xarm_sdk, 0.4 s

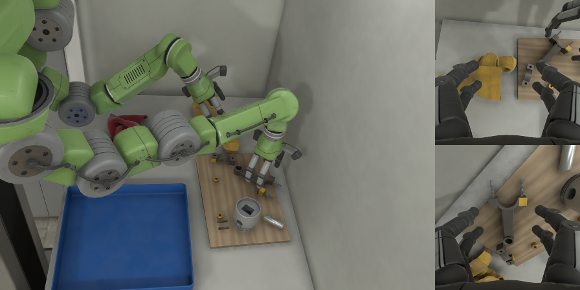R 632 38 72, 0 0 -100, -68 -73 0, 86, tips 18 -52 146, 18 50 147, -18 50 147, -18 -50 147. L 518 205 160, 57 0 -82, 0 -100 0, 88, tips 18 52 147, 18 -52 146, -18 -52 146, -18 52 146. Base. Camera 275 -760 1011, 18 69 -71, 98 -15 10
right.set_servo_cartesian([631.6, 37.8, 72.2, 179.8, -0.1, -42.8])
right.set_gripper_position(579)
right.move_thumb(18.4, -51.5, 146.4)
right.move_index(18.4, 50.4, 147.0)
right.move_middle(-18.4, 50.4, 147.0)
right.move_ring(-18.4, -50.4, 147.0)
left.set_servo_cartesian([518.2, 205.4, 160.3, 179.9, -34.5, 0.1])
left.set_gripper_position(595)
left.move_thumb(18.4, 52.3, 146.6)
left.move_index(18.4, -52.0, 146.2)
left.move_middle(-18.4, -52.0, 146.2)
left.move_ring(-18.4, 52.0, 146.2)
base.move(0.0, 0.0, 0.0)

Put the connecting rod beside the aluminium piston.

right.set_servo_cartesian([632.3, 37.7, 63.5, 180.1, -0.2, -42.8])
right.set_gripper_position(580)
right.move_thumb(18.4, -51.6, 146.3)
right.move_index(18.4, 50.7, 147.0)
right.move_middle(-18.4, 50.7, 147.0)
right.move_ring(-18.4, -50.7, 147.0)
left.set_servo_cartesian([518.4, 205.4, 160.0, 179.9, -34.5, 0.1])
left.set_gripper_position(505)
left.move_thumb(18.4, 41.8, 146.6)
left.move_index(18.4, -44.0, 146.2)
left.move_middle(-18.4, -44.0, 146.2)
left.move_ring(-18.4, 44.0, 146.2)
base.move(-0.2, 0.1, 0.0)
